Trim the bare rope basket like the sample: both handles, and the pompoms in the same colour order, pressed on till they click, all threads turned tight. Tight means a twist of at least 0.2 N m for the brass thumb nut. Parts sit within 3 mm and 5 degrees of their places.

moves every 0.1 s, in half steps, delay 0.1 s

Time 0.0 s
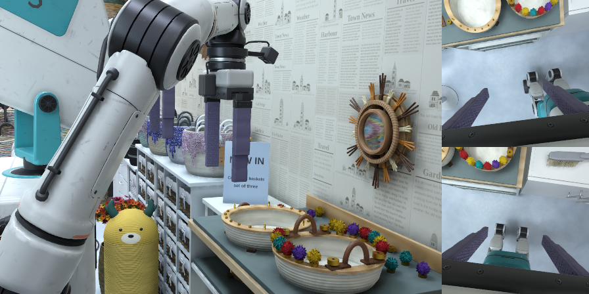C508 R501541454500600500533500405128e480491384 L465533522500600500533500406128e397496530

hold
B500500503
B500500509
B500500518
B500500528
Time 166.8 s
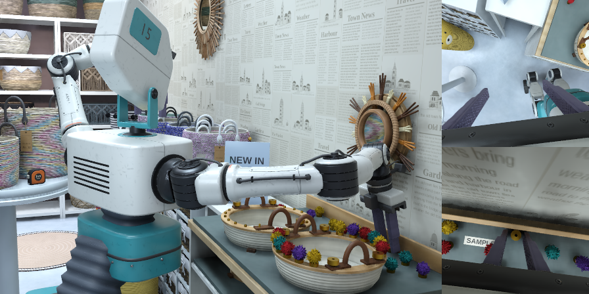C508 R616613562524597509535500406037e559550492 L440533655500600500570500429128e375496634

hold
R498500499500500500463
hold
R500500500
hold
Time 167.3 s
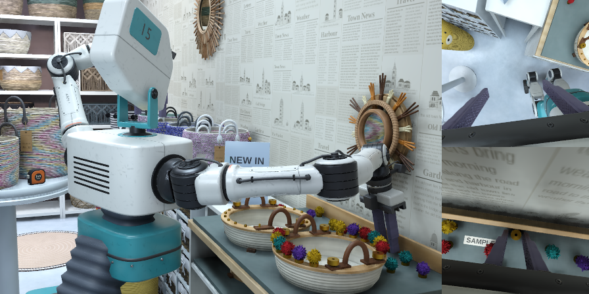C508 R616613562524597509535500406024e559550492 L440533655500600500570500429128e375496634

hold
hold
R496482500
R485452499500502500500
R462426497500522500500
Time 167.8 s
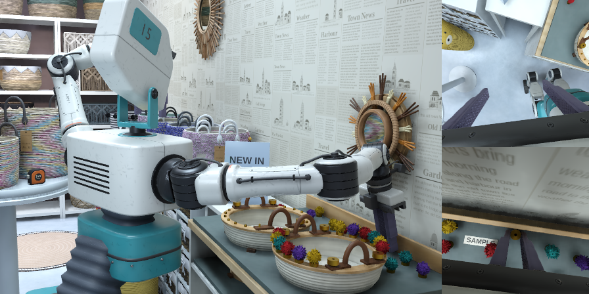C508 R615610562524597509535500406024e559549491 L440533655500600500570500429128e375496634

R431414495499550502500
R411420496499572502500
R402436496499586502500e497464519
R401450494499592502500e498462528
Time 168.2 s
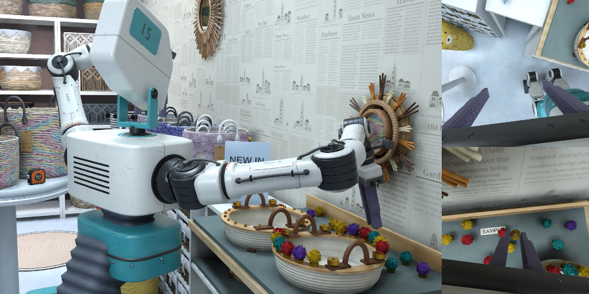C508 R599593561526596499494501400024e558542492 L440533655500600500570500429128e375496634

R403460493499594502500e496458531
R405466494499594502500e489440532
R404472495499594502500e478426527
R405476494499594502500e473428523
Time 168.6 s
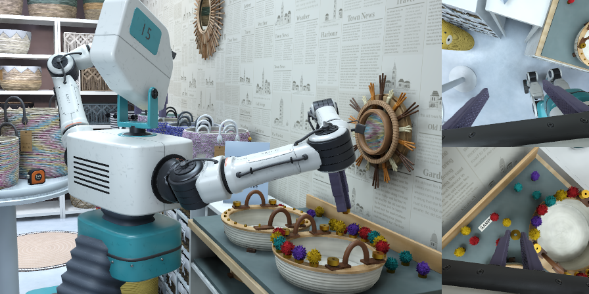C508 R578584559519597482430501428024e555529498 L440533655500600500570500429128e375496634

R405478494501594503500e477448515
R404480495501594503500e485466508
R400486495499592502500e488476503
R392490494499592502500e486478493
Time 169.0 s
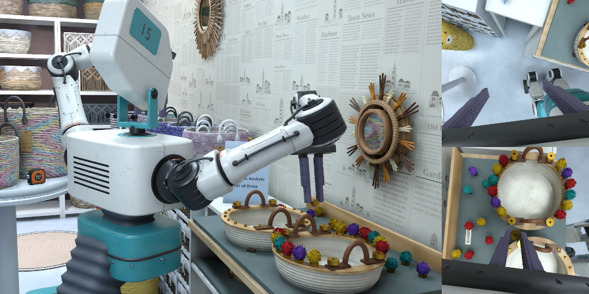C508 R557580558503597475400501492024e551520500 L440533655500600500570500429128e375496634

R383496494501592503500e483480480
R389510495501582503500e489490477
R404528495499566502500e498504481
R434540499499544502500
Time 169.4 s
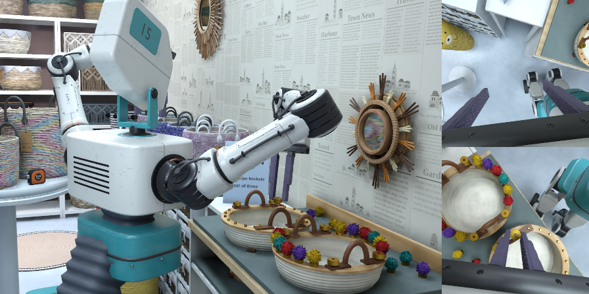C508 R533581556487597478415501553024e548518496 L440533655500600500570500429128e375496634

R470544501501520503500
R493536501
hold
hold
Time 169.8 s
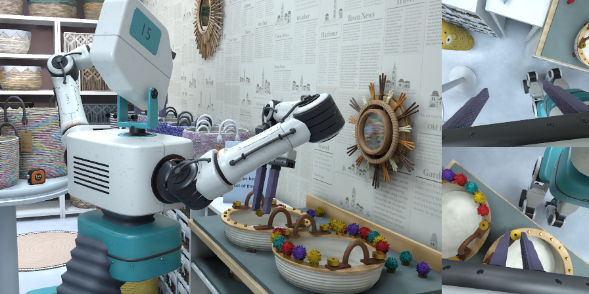C508 R527589556483597480424500565024e550520495 L440533655500600500570500429128e375496634

R500500500
hold
R501506503
R502516505
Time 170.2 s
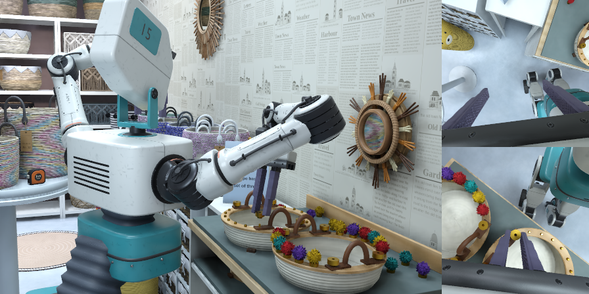C508 R527590556483597480424500564024e550521495 L440533655500600500570500429128e375496634

R502520505
R501518503
R500516500
R500514500
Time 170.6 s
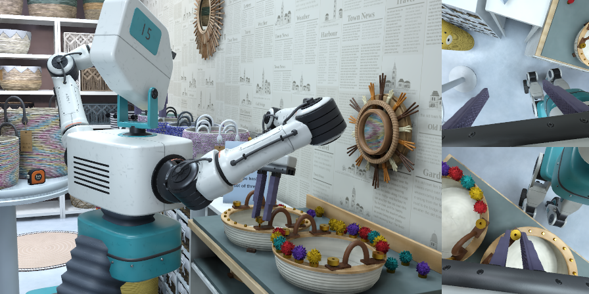C508 R527594557483597480424500564024e551522496 L440533655500600500570500429128e375496634

R500512500
R500508500
R500506500500518500500
R503508499500550500500
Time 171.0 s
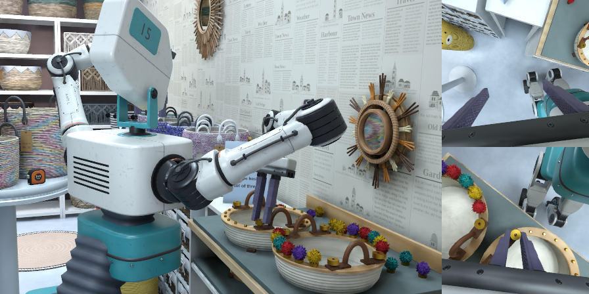C508 R527595557482597481427500568024e551523496 L440533655500600500570500429128e375496634

R501508498500574500500e501526456
R501508498501580498500e500530451
R501506498500580500500e500536451
R501506498500580500500
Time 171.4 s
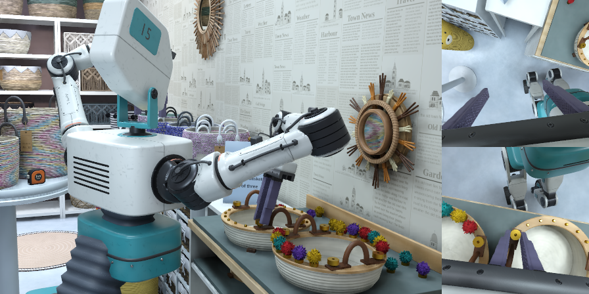C508 R527595557475597494476500597024e551529486 L440533655500600500570500429128e375496634

R501504498500580500500
R500502500500580500500e493538454
R500502500500562500500
R500502500500530500500
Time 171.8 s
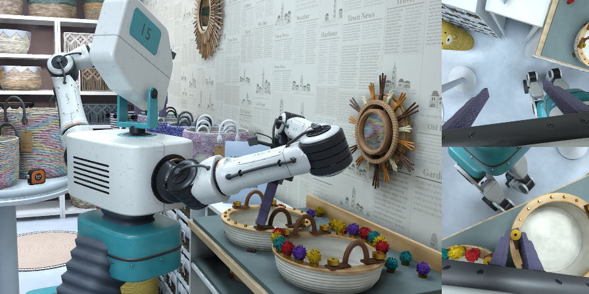C508 R527595556475597508531499595024e550536476 L440533655500600500570500429128e375496634

hold
R500502500500502500500
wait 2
R501502503500500500510
R501502503500500500507
hold
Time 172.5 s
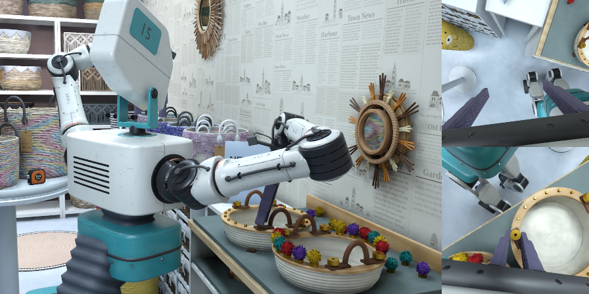C508 R527595556476597509534500594024e549536476 L440533655500600500570500429128e375496634

hold
hold
hold
R498500499499476497500
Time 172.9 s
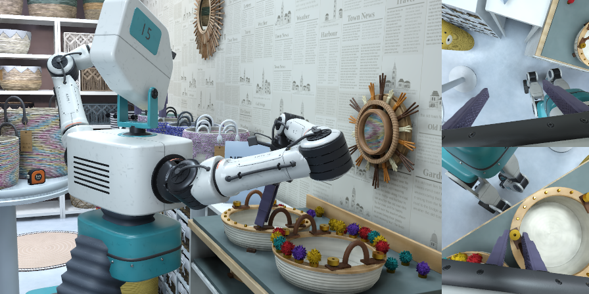C508 R527595557476597509534500594031e549536476 L440533655500600500570500429128e375496634

R498500499498430495500
R500494500500398491500
R500486500502390492500
R499482497503388490500
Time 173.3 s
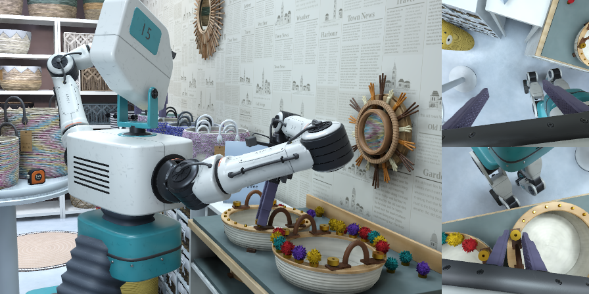C508 R527594556479598496478500598031e552531486 L440533656500600500570500429128e375496634

R498482499504388491500e504478538
R500486500507390495500e501484525
R500492500509390495500e502496514
R500498500510388498500e504506506
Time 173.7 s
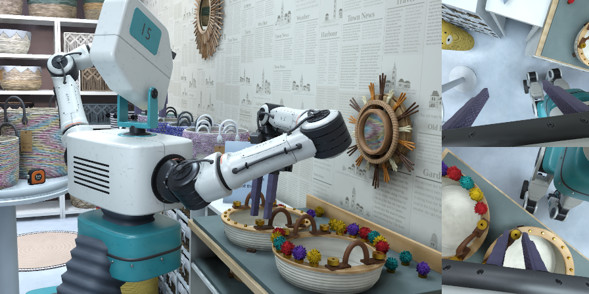C508 R527590556493599488412500548031e553528493 L440533656500600500570500429128e375496634

R500500500510388498500
R498500499509390500500
R498502499507390504500e505520485
R500500500508390506500
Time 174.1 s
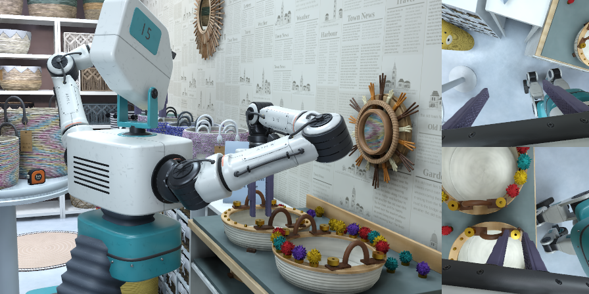C508 R527590556503600493407500464031e554531491 L440533655500600500570500429128e375496634

R500500500508388506500
R500504500505388507500e503524486
R500512500502390505500
R500518500501390503500
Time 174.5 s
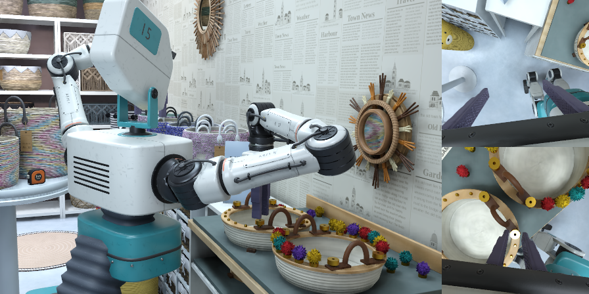C508 R527591556500600500466500406031e555537488 L440533655500600500570500429128e375496634

R500520500500388500500e505516503
R500514500500388500500e504510502
R500506500500388500500e504510502
R500502500500388500500
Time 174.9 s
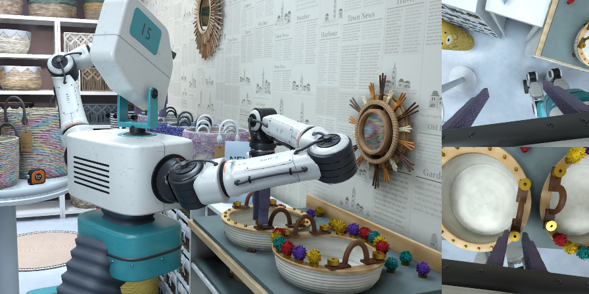C508 R527594556500600500548500412031e556540488 L440533655500600500570500429128e375496634

R500500500501388498500
R500500500501414498500
R500500500500460500500
hold
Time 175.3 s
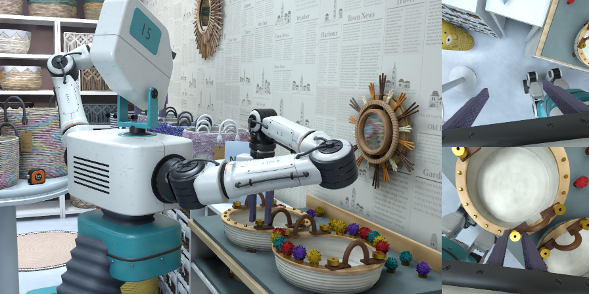C508 R527595556500600501594500465031e557543489 L440533655500600500570500429128e375496634

hold
R500500500500502500469
hold
hold
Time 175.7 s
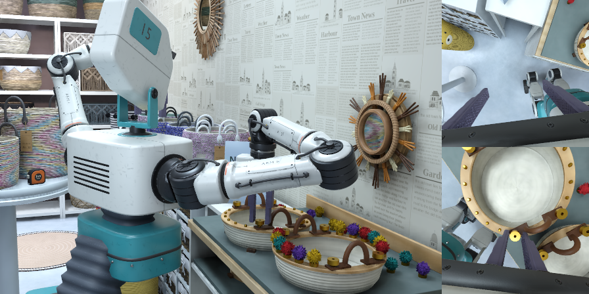C508 R527594556500600500594500465024e557543489 L440533655500600500570500429128e375496634

hold
R500500500500508500500
R500500500498546499500e498490499
R500500500498588499500
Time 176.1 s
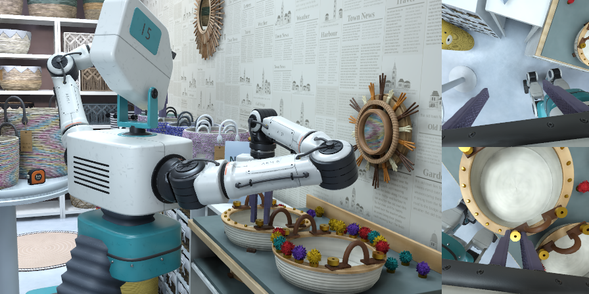C508 R527594556500600500587500451024e557542489 L440533655500600500570500429128e375496634

R500500500500606500500
R500500500500608500500e495488496
R500500500500610500500
R500500500500610500500
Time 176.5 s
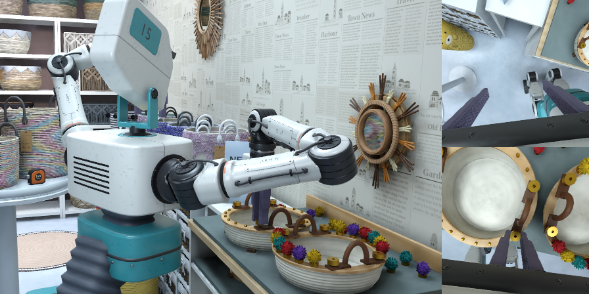C508 R527595556500600500523500403023e556540488 L440533655500600500570500429128e375496634

R500500500500610500500e495488496
R501500498500610500500
R501500498500610500500
R501500498500610500500e495488497
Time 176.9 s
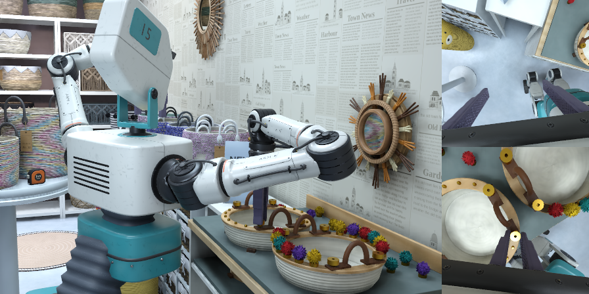C508 R527595556500600500443500418023e555538487 L440533656500600500570500429128e375496634

R500500500500610500500
R500500500499610502500e495488496
R500500500499610502500
R500500500500610500500
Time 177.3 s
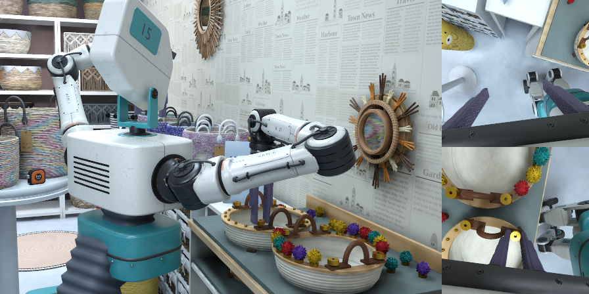C508 R527595556500600500401500488023e554535487 L440533655500600500570500429128e375496634

R500500500500610500500e494486495
R500500500500610500500
R500500500500610500500
R500500500500610500500e493486496
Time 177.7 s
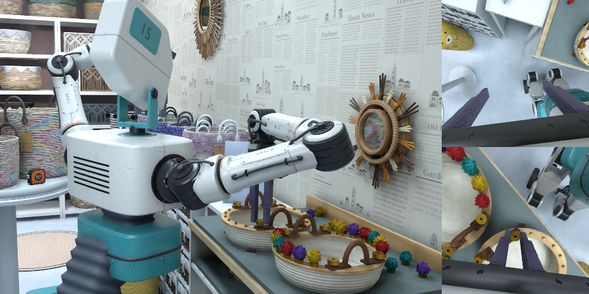C508 R527595556500600500425500566023e553533486 L440533655500600500570500429128e375496634

R498500499500610500500
R498500499500608500500
R500500500500608500500e493486496
R500500500500610500500
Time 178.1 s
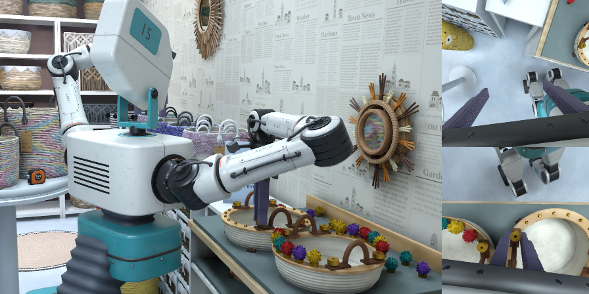C508 R527595556500600500499500600023e551530485 L440533655500600500570500429128e375496634

R500500500500610500500
R500500500500602500500e493484496
R500500500500564500500
R500500500500522500500
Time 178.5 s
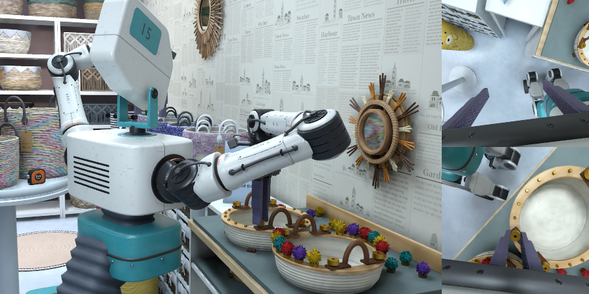C508 R527595556500600500563500577023e550527485 L440533655500600500570500429128e375496634

hold
hold
R499500502500500500510
R499502502500500500507
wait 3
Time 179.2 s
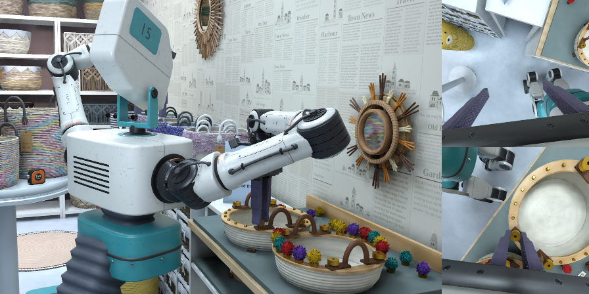C508 R527595556500600500565500576030e550527485 L440533655500600500570500429128e375496634

R500500500
R500500500500474500500
R500500500500430500500
R500500500500400500500
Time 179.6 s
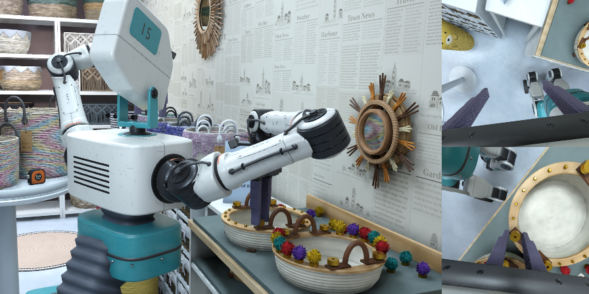C508 R527595556500600500552500586030e551528485 L440533655500600500570500429128e375496634

R500500500500392500500e504510500
R500494500500390500500
R500486500500390500500
R501482498500390500500
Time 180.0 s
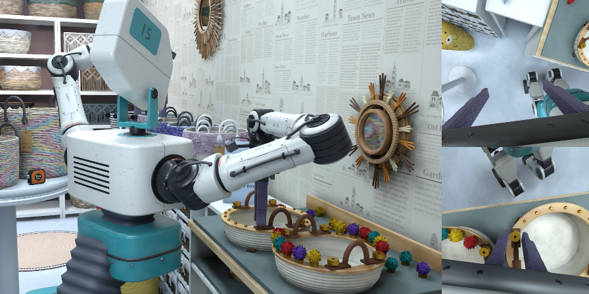C508 R527594556500600500472500596030e552531486 L440533655500600500570500429128e375496634

R501482498500390500500e503506499
R500486500500390500500e502502501
R500492500500390500500e505508503
R500500500500392500500e505512503
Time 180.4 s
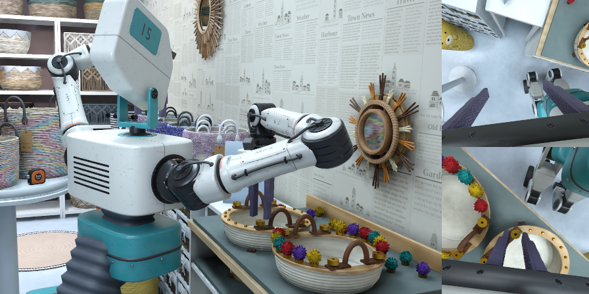C508 R527590556500600500410500543030e553532486 L440533655500600500570500429128e375496634

R500502500500392500500
R500500500500390500500
R500500500500390500500e505510503
R501500498500390500500
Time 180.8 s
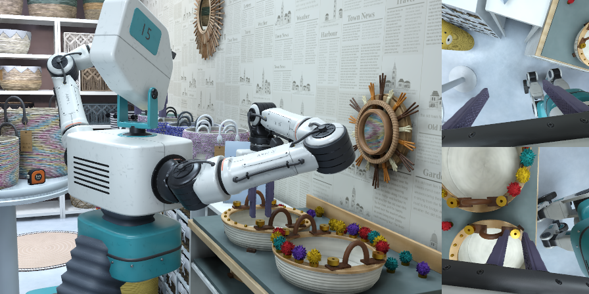C508 R527590556500600500408500461030e554535487 L440533655500600500570500429128e375496634

R500500500500390500500
R500504500500390500500
R500512500500390500500e505514504
R500518500500390500500e503510499
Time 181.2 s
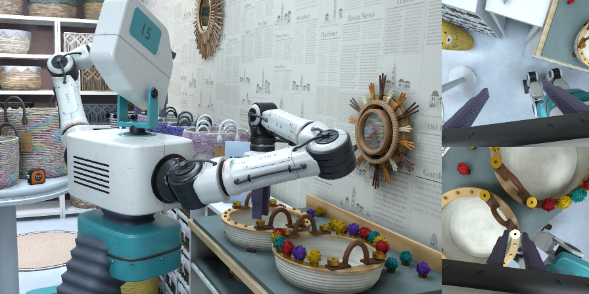C508 R527591556500600500468500405030e556539488 L440533656500600500570500429128e375496634

R500520500500390500500
R500516500500392500500
R500506500500392500500
R500500500501390498500e502506505
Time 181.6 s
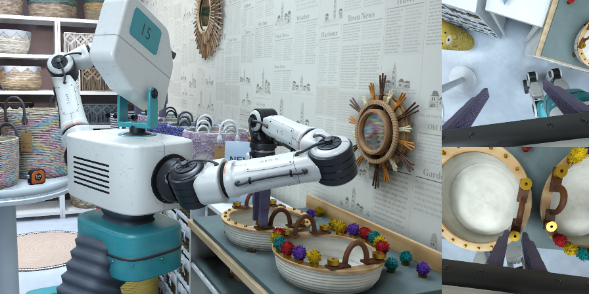C508 R527595556499600500549501413030e557542488 L440533655500600500570500429128e375496634

R500500500501390498500
R500500500500414500500
R500500500500460500500
hold
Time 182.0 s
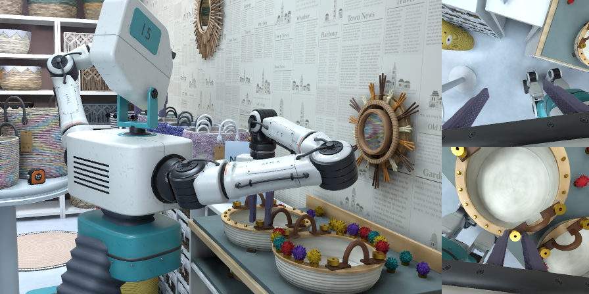C508 R527595556499600500594501465030e557544489 L440533655500600500570500429128e375496634

hold
R500500500498500499469
hold
hold
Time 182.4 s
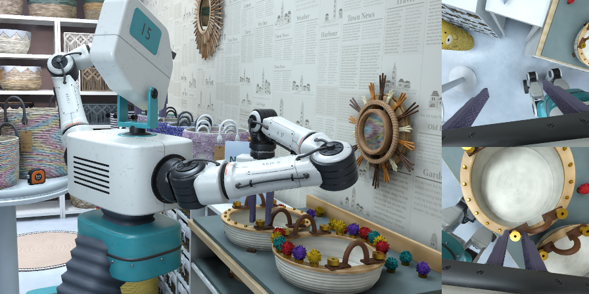C508 R527595556500600500594500466030e557543490 L440533655500600500570500429128e375496634

hold
hold
hold
R500500500500508500500
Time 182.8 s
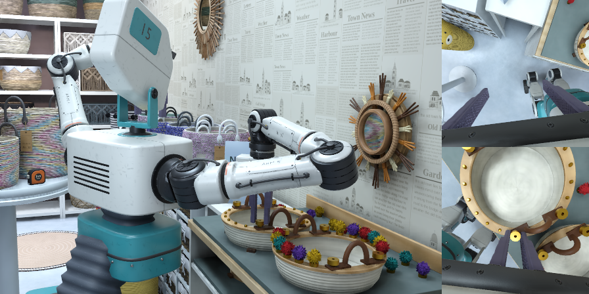C508 R527595556500600500594500466024e557543490 L440533655500600500570500429128e375496634

R500500500500548500500
R500500500500588500500e495486491
R500500500500606500500
R500500500500610500500
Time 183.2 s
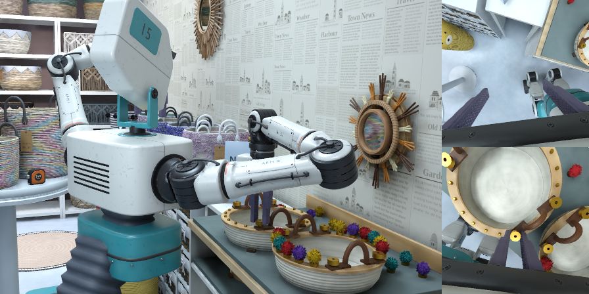C508 R527595556500600500569500428024e557541489 L440533655500600500570500429128e375496634

R500500500500610500500
R500500500500610500500e496490494
R501500498500610500500
R501500498500610500500
